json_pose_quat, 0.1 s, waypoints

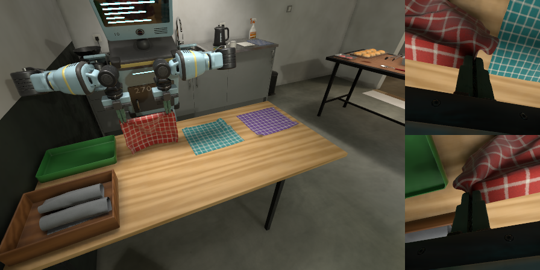R 378 -175 224, -6 0 -100, 1 100 -1, 3. L 376 36 223, -7 0 -100, 0 100 0, 3. Base. Camera 1232 -75 681, -77 26 -59, 34 94 -4
{"right": {"position": [0.378, -0.175, 0.224], "rotation": [0.028, -0.003, -1.000, 0.002], "gripper": 0.003}, "left": {"position": [0.376, 0.036, 0.223], "rotation": [0.033, 0.001, -0.999, 0.000], "gripper": 0.003}, "base": [0.000, 0.000, 0.000]}

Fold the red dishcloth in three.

{"right": {"position": [0.409, -0.176, 0.210], "rotation": [0.027, -0.005, -1.000, 0.001], "gripper": 0.006}, "left": {"position": [0.407, 0.036, 0.210], "rotation": [0.033, 0.005, -0.999, 0.004], "gripper": 0.005}}
